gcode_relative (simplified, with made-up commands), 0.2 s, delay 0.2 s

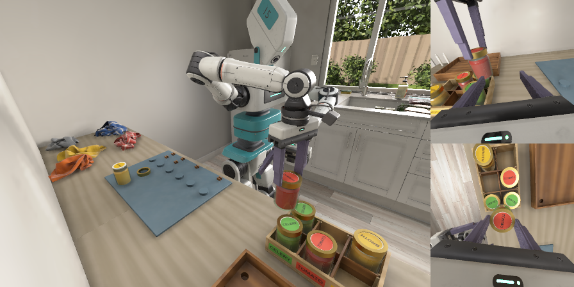R 460 -448 1087, -1 0 -100, -28 -96 0, 68. L 383 -379 1020, 8 -96 -27, -100 -9 2, 100. Base. Camera 669 -909 1419, -68 61 -42, 69 72 -7

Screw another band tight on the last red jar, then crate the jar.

T1 G91 G1 X39.5 Y11.5 Z-0.3 A0.0 B0.1 C19.5 S61.4
T2 G91 G1 X0.0 Y0.0 Z0.0 A0.0 B0.0 C0.0 S100.3
